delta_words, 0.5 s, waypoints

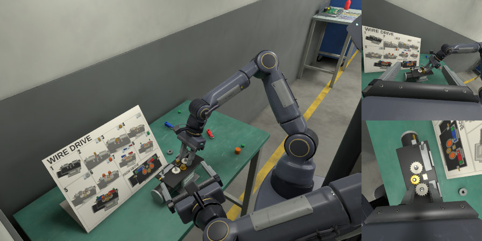R 1 743 756, -26 94 -22, -64 0 77, 37. L -1 520 463, -33 21 92, 89 -26 38, 110. Base. Camera 1664, -1 59 81, 100 2 0

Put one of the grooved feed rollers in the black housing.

R right 0 tipaway 0 open 15 L right 0 tipaway 0 B500500500
